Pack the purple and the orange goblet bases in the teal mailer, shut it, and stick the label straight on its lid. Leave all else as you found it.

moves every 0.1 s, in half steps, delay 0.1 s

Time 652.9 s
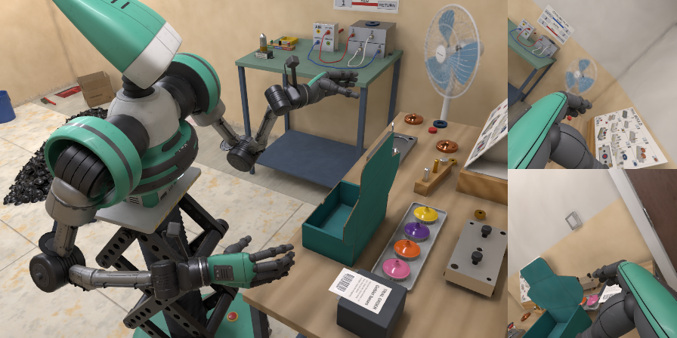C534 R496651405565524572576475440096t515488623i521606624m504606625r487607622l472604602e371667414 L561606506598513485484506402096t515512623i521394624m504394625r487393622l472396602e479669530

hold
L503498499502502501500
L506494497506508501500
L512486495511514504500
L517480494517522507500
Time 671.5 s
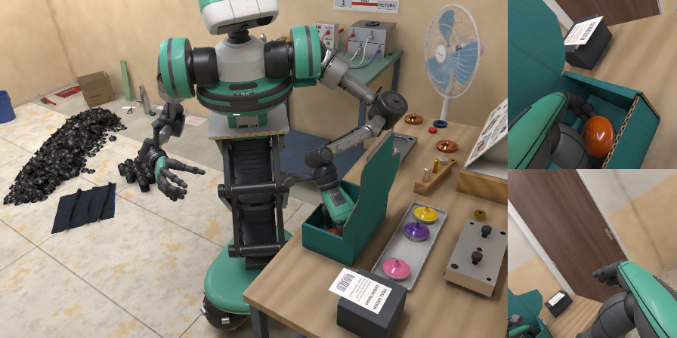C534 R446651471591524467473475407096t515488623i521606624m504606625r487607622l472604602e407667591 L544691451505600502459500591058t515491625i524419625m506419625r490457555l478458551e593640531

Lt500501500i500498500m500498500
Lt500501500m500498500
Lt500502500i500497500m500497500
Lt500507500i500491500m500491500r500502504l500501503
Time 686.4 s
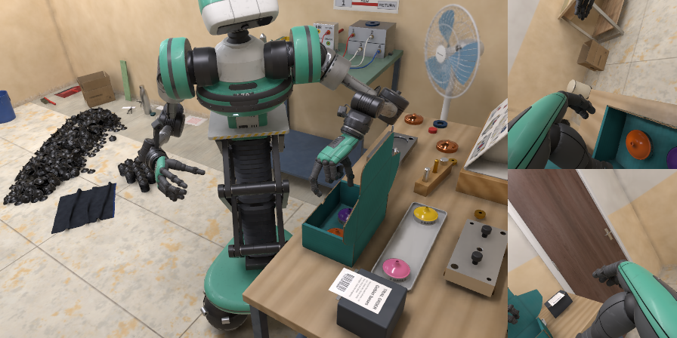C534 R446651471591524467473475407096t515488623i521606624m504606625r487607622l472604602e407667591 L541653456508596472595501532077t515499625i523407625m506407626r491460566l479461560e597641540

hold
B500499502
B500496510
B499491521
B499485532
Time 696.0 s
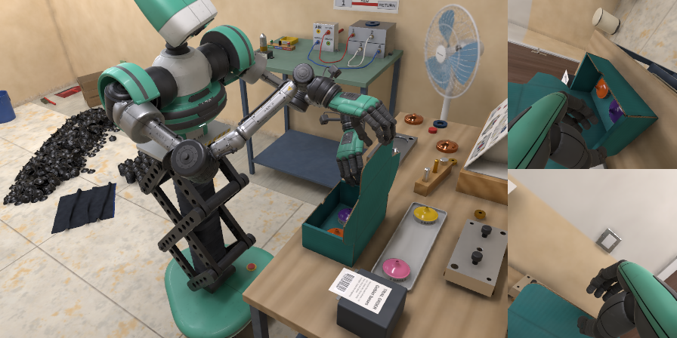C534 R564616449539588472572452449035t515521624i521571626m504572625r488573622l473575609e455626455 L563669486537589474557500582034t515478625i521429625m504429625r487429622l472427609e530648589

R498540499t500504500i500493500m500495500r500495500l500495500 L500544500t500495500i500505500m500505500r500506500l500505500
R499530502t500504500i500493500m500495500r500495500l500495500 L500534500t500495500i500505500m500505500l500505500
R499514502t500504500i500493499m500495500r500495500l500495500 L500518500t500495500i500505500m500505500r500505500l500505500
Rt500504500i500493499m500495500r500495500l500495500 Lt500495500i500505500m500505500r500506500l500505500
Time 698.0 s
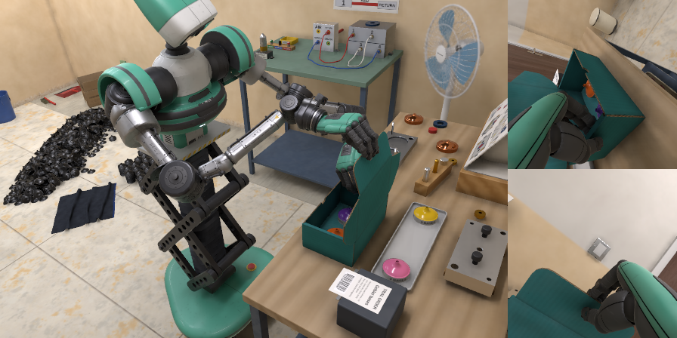C534 R561625452558570459557429459002t515535625i521552626m504551624r487550623l472555609e445639452 L563678486537589474558500581005t515463624i521444626m504444625r487444622l473448609e528651590

R482522511478500469500
R482524511478500469500i499492497l501498499
R481528512478502469500
R480530511479502468500
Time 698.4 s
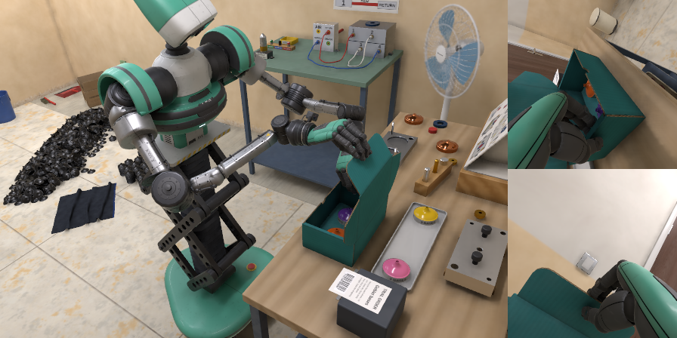C534 R557627454571550450541414471000t515536624i521551626m504552624r487551623l472556609e438646453 L563678486537589474558500581005t515464624i521444626m504444625r487444622l473448609e528651590

R482532511479502468500e472526509
R483534509479500468500
R483540509478500469500i500491497m500498499r501494497l500499500
R483548509480500470500
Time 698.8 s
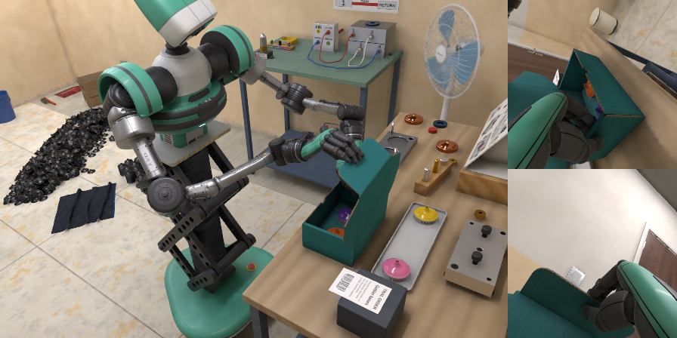C534 R554632456579526444522404485000t515537624i521551626m504552624r487551623l473555609e432652455 L563678486537589474558500581005t515463624i521444626m504444625r487444622l473448609e528651590

R489558507483500474500
R496568502487500479500
R505564496492500486500
R512550491
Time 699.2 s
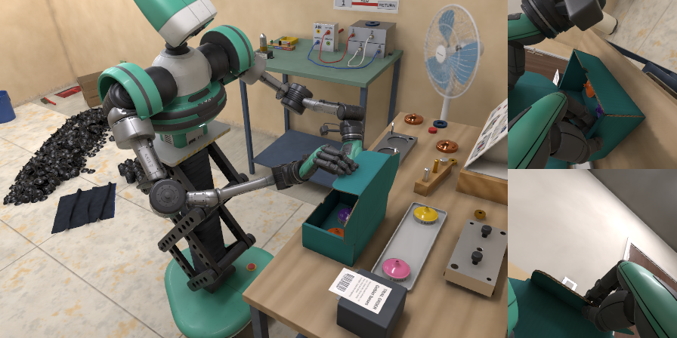C534 R552642458581506442505400497000t515537624i522550626m504551624r487550622l473554609e431655458 L563678486537589474558500581005t515464624i521444626m504444625r487444622l473448609e528651590

R511530493
L500500500
Rt501517494m501496498
hold
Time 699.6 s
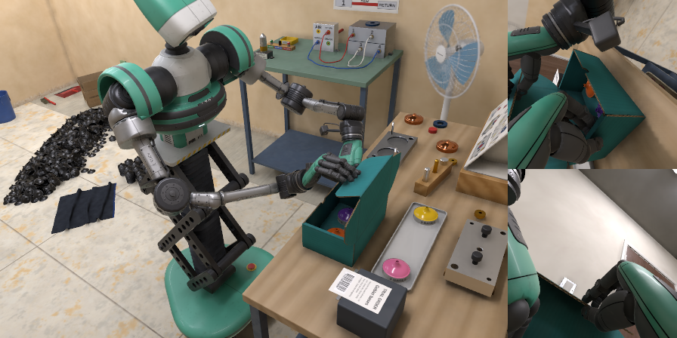C534 R553646457581503442503400498001t515536625i522552626m504553624r487551622l473554609e433656460 L563678486537589474558500581005t515464624i521444626m504444625r487444622l473448609e528651590

hold
R496498502504500505500t500509497i499495498m500498499r500497499 Lt501491497i500505498m500503499r500502499
R492482507507500508500t500501500i500501500m499500500r500499500 Lt501500500i500501500m500501500r500501500
R490464506510500515500t500499500m499501500r500501500l500501500 Lt500501500i500499500m500499500r500499500l500499500
R486450508513500517500t500499500i500503501m500503500r500502500l500502500e480494479 Lt500501500i500498500m500498500r500498500l500498500
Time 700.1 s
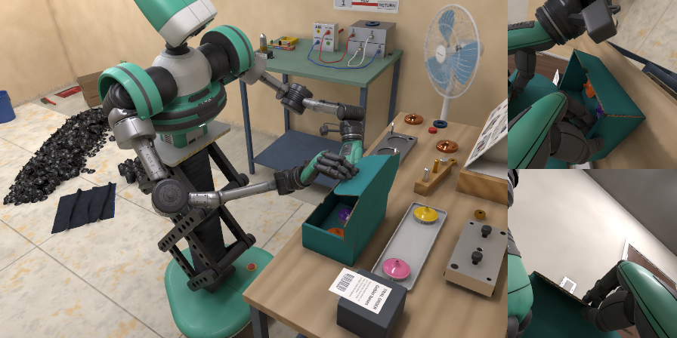C534 R552643458581507442506400496002t515535625i522551626m504552624r487551623l473554609e432656459 L563678486537589474558500581007t516465625i521443626m504443626r487444622l473448609e528651590

R465442521512498516500t500498500i501507502m500504501r500504500l500503500 Lt500501500i500497500m500497500r500497500l500497500
R443442532511498513500t500497500i501508502r500504500l500504500 Lt500502500i500497500m500497500r500496500l500496500
R443452516519496515500t500493499i500511499m500509500r500511499l499509500 Lt500507500i500492500m500492500r500492500l499489500
R458462492526494519500t500488499i499514498m500512500r501512499l500509500 L498496499t500512500i500487500m500488500r500486500l499485500
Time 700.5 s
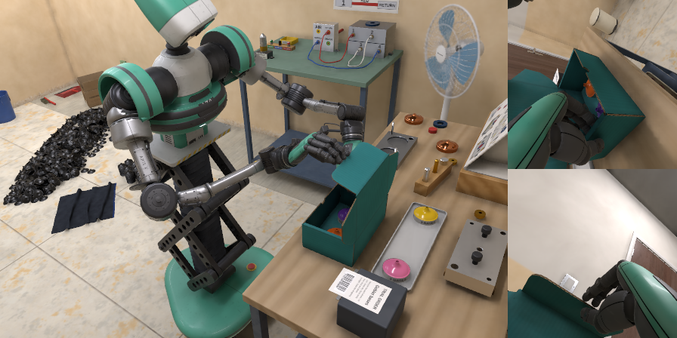C534 R544633462580521444516402488010t515533625i522557628m504556625r487555622l473558609e426656455 L563678486537589474558500581012t515467625i521440626m504440626r487440622l473444609e528651590

R474468476529494521500t500485500i499516498m500514501r501515500l500513501 L500478500t500513500i500487500m500488500r500489500l500482500
R480474470531492522500t500490500m500512501r501509500l500511500 L502458501499498502500m500491500r500490500
R483474470531492522500t500496500r500509500l500510500e487472470 L507438504499492506500l501492500
R483478470530492524500 L510432506498486512500
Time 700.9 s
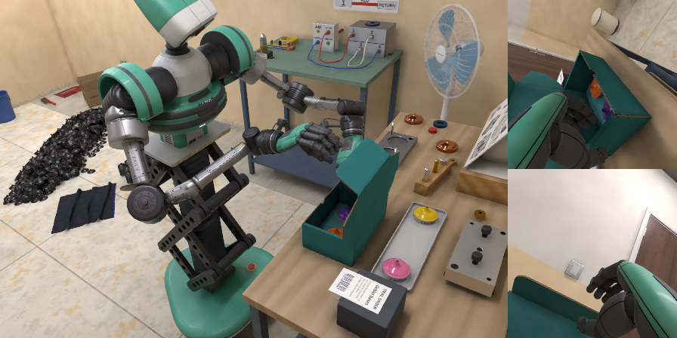C534 R539628458578543455532410469039t515519624i521574626m504572625r488570622l473573610e420654451 L563672486537589474557501582039t515480625i521426626m504427626r487427622l472425609e529650590

R486480469531492522500 L516436509496478519500
R488486468533490523500 L521448512495474525500
R492490466533490523500 L522456515496472528500
R495494465532490520500 L523458513496472528500
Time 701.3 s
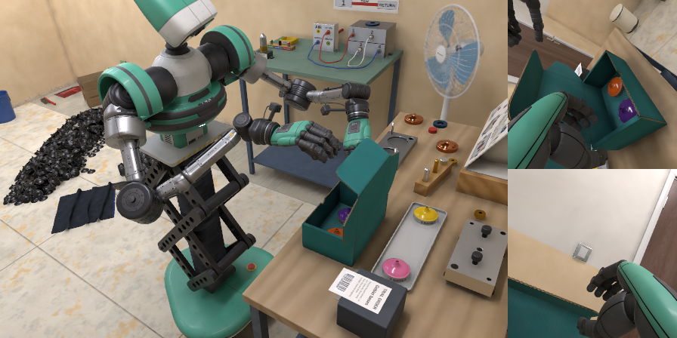C534 R536625452572563471547425453041t515519624i521574626m504574625r488575622l473577609e418648445 L566661488528593476543510590040t515481625i521426626m504425626r487425622l473423609e531647589

R497500464532490520500 L523460513497472526500
R501504462532490520500 L524460511495470525500
R503508458533490519500 L524462511495470525500
R505512455534488517500e495470481 L524464511494472527500
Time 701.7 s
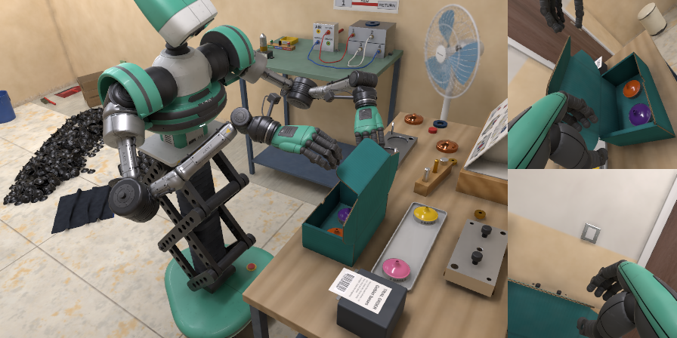C534 R535626445564577492560444442041t515519624i521574626m504574625r488575622l473577609e417642441 L570652491515596477522519596040t515481625i521426626m504425626r487425622l473423609e533645589

R506518448534488517500 L523468508496472528500
R507520442534488517500 L522470506496472528500
R507522435535488515500 L524474502495472525500
R507526431534486513500 L524476502495472525500
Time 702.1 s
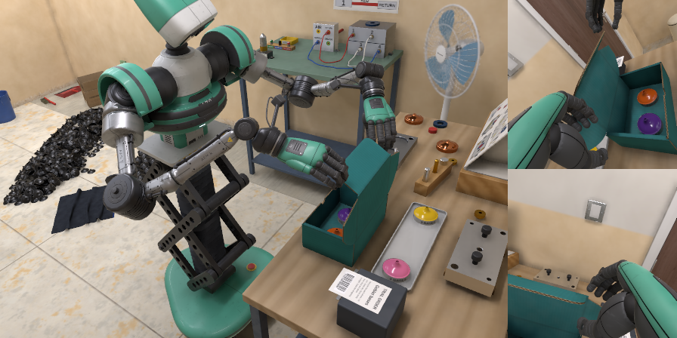C534 R536630435554583516570467437041t515519624i521574626m504574625r488575622l473577609e416637437 L575646492501597476498524597040t515481625i521426626m504425626r487425622l473423609e534643588

R507530426535486511500 L525480500496472528500
R508532422535486511500 L524482498496472528500
R508530422534488510500 L526488494494470527500
R508528429529490510500 L525490493495470525500
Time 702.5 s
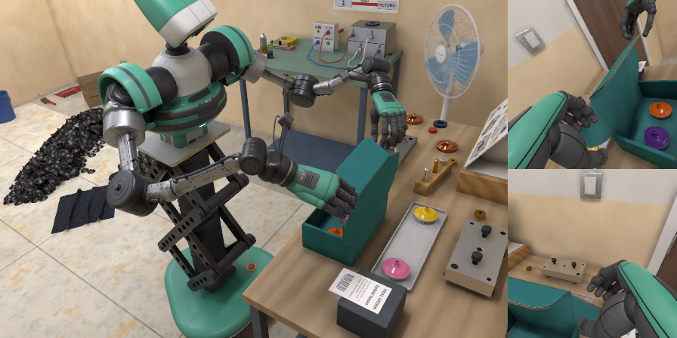C534 R537635421545580541578488439041t515519624i521574626m504574625r488575622l473577609e419634437 L579642492488595471475525594040t515481625i521426626m504425626r487425622l473423609e535642586

R505524447521492507500 L525492493495472525500
R504514465514494503500 L525492496494472527500
R500508484506498501500 L524494495496472528500
L524494495496472528500
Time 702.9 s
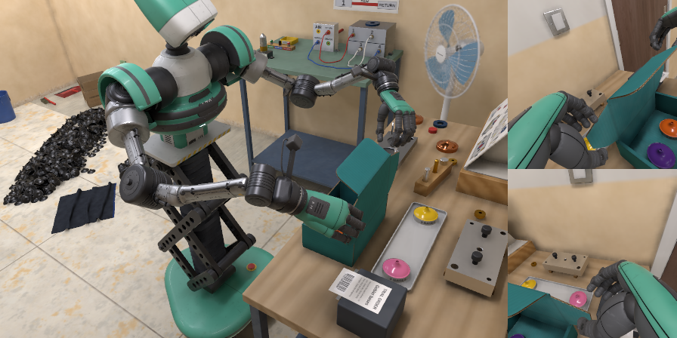C534 R538639412539574555582500442041t515519624i521574626m504574625r488575622l473577609e427630438 L584641490476590464452521585040t515481625i521426626m504425626r487425622l473423609e535642584

R498500499 L522496494494472527500
L523500497494472527500
L523502497494472527500
L523500497497474526500
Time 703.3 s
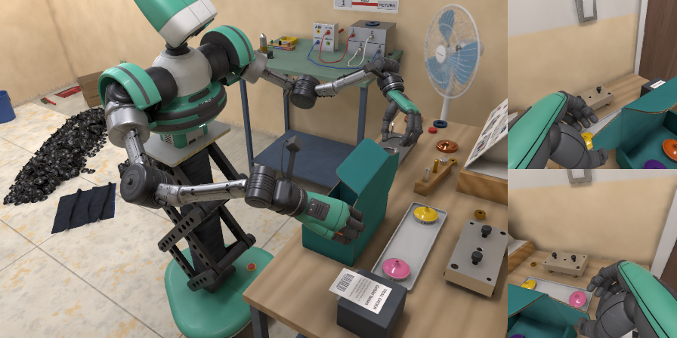C534 R538639411539574554581500442041t515519624i521574626m504574625r488575622l473577609e428630438 L588640489467584456433513573040t515481625i521426626m504425626r487425622l473423609e535641581

L519500495495476525500
L518500496496476523500
L514500496497482517500
L508498498499488511500
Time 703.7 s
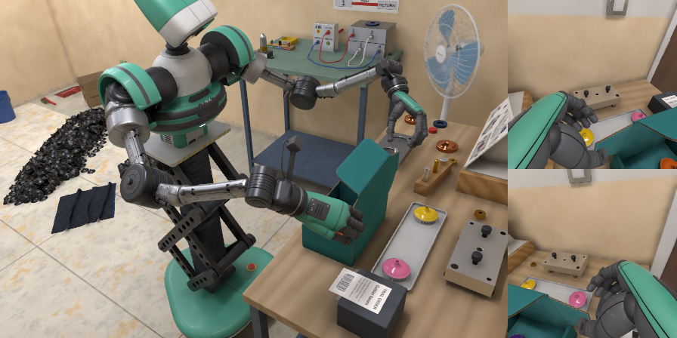C534 R538639411539574554581500442041t515519624i521574626m504574625r488575622l473577609e428630438 L592640488462576447421502561040t515481625i521426626m504425626r487425622l473423609e535641580

hold
L502500501499498502500
L500500500
hold
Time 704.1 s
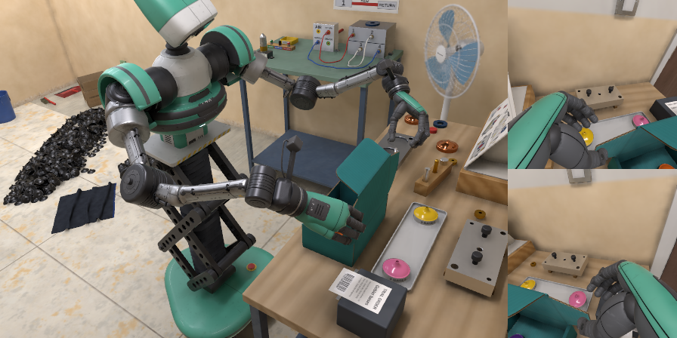C534 R538639411539574554581500442041t515519624i521574626m504574625r488575622l473577609e428630438 L593640487461574445418500558040t515481625i521426626m504425626r487425622l473423609e535641579

hold
R503512511498500499500t500506500i500494500m500495500r500495500l500496500 L491510495499500497500t500492500i500507500m500506500r500506500l500504500
R506524522498500496500 L482522487498502496500
R511536529i500494500m500495500r500495500l500496500 L477534480498502496500i500507500m500506500r500506500
R516536528t500504500i500494500m500495500r500494500l500496500 L477536476t500494499i500507499m500506499r500506500l500504500
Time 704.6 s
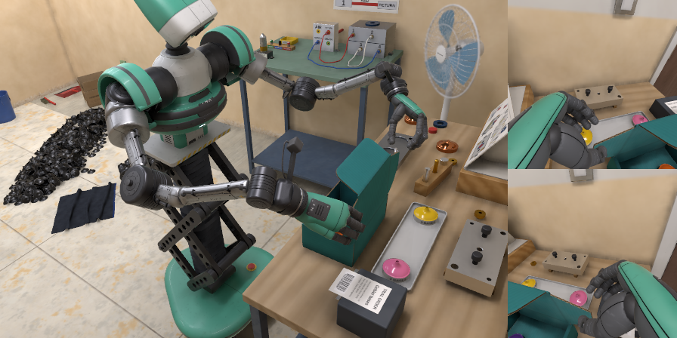C534 R539642413540575554581498442033t515523624i521570626m504571625r488572622l473574609e427632438 L591642486462574445419501558030t515476625i521431626m504430626r487429622l473426610e534643579

R517534526t500504500i500494500m500495500r500494500l500496500 L482532476t500495500i500507500m500506500r500506500l500504500
R514526520t500504500i500494500m500495500r500494500l500495500 L488524481i500507500m500506500r500506500l500504500
R509514512t500504500i500493500m500495500r500494500l500495500 L494514490t500497500i500506500m500505500r500506500l500505500
Rt500504500i500493500m500495500r500494500l500495500 Lt499495500i500507500m500506500r500506500l500505500
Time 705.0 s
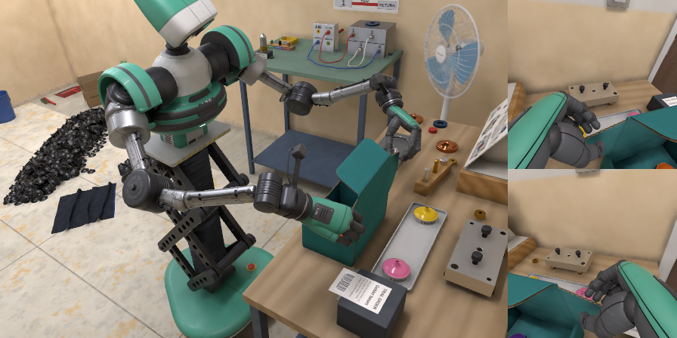C534 R542648418540574553581498442022t515528624i521563626m504565625r488565622l473569609e427635440 L588648482462574445419502558017t516470625i521439626m504437626r487436622l473430610e531646578

Rt500504500i500493500m500495500r500494500l500495500 Lt499495500i500507500m500506500r500506499l500505500
Rt500504500i500493499m500495500r500494500l500495500 Lt500495500i500507500m500505500r500506499l500506500
Rt499504500i500493499m500495500r500494500l500495500 Lt500495500m500506500r500506500l500506500
Rt499505500m500495500r500494500l500494500 Lt500495500m500506500r500505500l500506500
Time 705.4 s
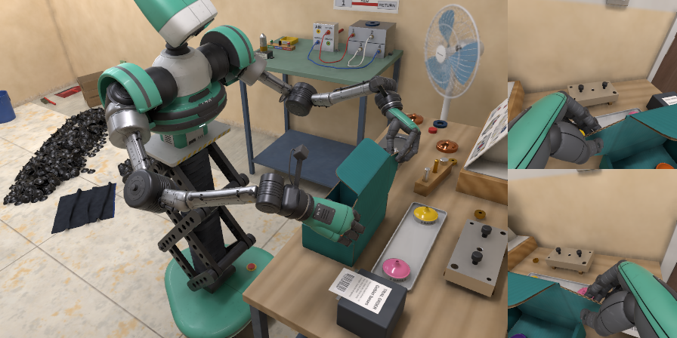C534 R542649419540574553581498442010t516532624i521555626m504559625r488557622l473563609e428636440 L588649481462574445419502558004t515464625i521446626m504444626r487443621l472437610e531646578

Rt500505500m500495500l500494500 Lt500498499i499504498m500501499r500506500l500507500
R497498501500502500500t500505500i499500500m500494500l500494500 L499500502500498500500t501493498i499507498m500500499r500506500l500511500
R496500502500508500500t501504498i499497499m500499499r500495499l500492500 L496500502500492500500t501488495i499509497m500501498r501504499
R493500505502516501500t501509496i499494497m500500498 L493500505501484503500t502484494i499509497m500502499
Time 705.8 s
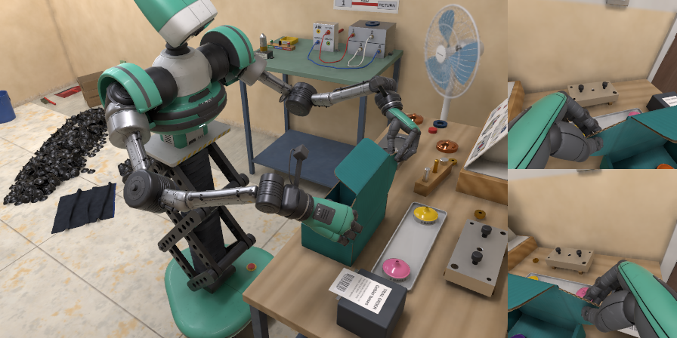C534 R542649419540574553581498442002t515536625i521552626m504553626r488552622l473556610e428636440 L588649481463574445419502558001t515464625i521449626m504447625r487449622l472446610e531647578

R489500507502524501500t501513495i499490496m500499498r500497499 L487500506501474503500t501484494r501503499
R487500511502532501500i499492497 L483500509501466503500i499510496m500502499r500502499
R487500515503536502500r501497499e465508494 L481500510501462503500
R486500517503538502500 L480500507500462504500r501504498
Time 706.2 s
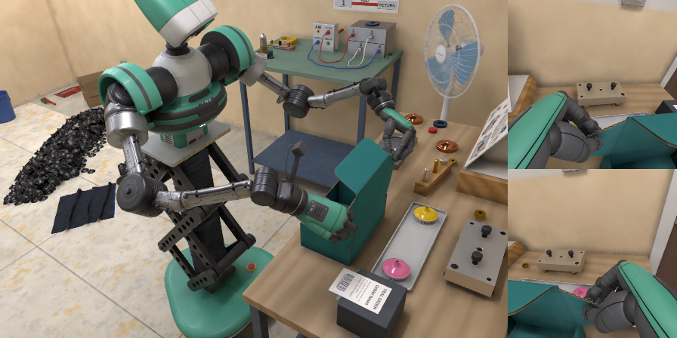C534 R541649420548574547571499430000t515537624i521550625m504552624r487551622l473550610e422638440 L586649482471574440410501544000t515462624i521450626m504448624r487449623l472451610e528650582

R487500518503540502500r501496498 L479500504500462504500
R491500520504540500500 L477500503500460504500i499508497
R493500521506540501500 L477500501500460504500
R494500522506538501500 L478500499499460506500
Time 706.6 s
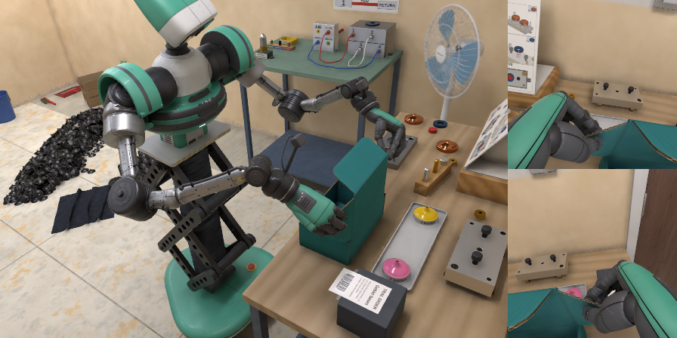C534 R538649422558574534550501413000t514537624i520550625m504552624r487552622l473550610e417640440 L583649484487574434402499519000t515463624i522450626m504448624r487448623l472451610e524655583

R496500523506538501500 L477500496499462506500
R498502524506540501500 L476500493497462505500
R499502527506540501500 L474500492497460505500
R500502528507540499500 L475500491498460508500
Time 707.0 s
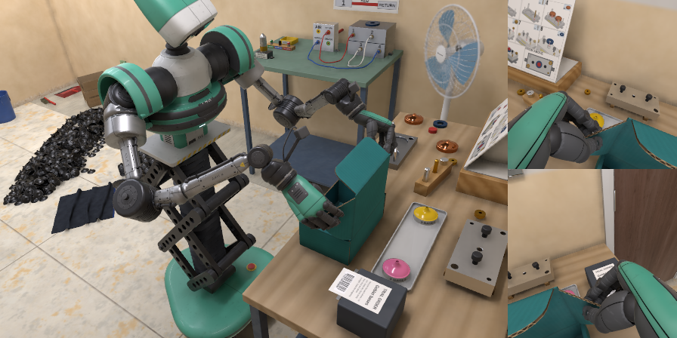C534 R537649426565573520525504403000t514537624i520550625m504552624r488551622l473550610e419644442 L579649484503573432400496491000t515462624i522449626m504448624r487449622l472451610e520659579

R503502527509538500500 L475500488498462508500
R504502525509538500500 L476500486496462507500e487498458
R506500526508538498500m500498499r500498499 L477500484496462507500e494492462
R507502529506538497500 L477500484494462506500e493492459
